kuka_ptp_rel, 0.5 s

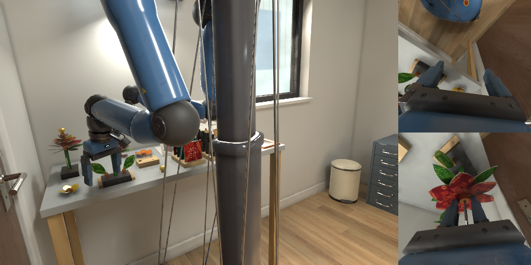R joints -40 -6 117 -2 -81 4, 405 50 159, 40 30 -87, -59 81 0, 31. L joints -9 -33 133 -2 -90 9, 272 189 112, 18 0 -98, 0 100 0, 94. Torso joints 832. Base. Camera -355 595 393, 51 -83 -23, -85 -52 -6

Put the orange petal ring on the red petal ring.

R: PTP_REL {A1 0.20, A2 -2.00, A3 9.98, A4 -0.44, A5 -8.41, A6 0.37}
R: GRIP(28.2)
L: PTP_REL {A1 -0.13, A2 0.04, A3 -0.02, A4 -0.04, A5 -0.04, A6 0.12}
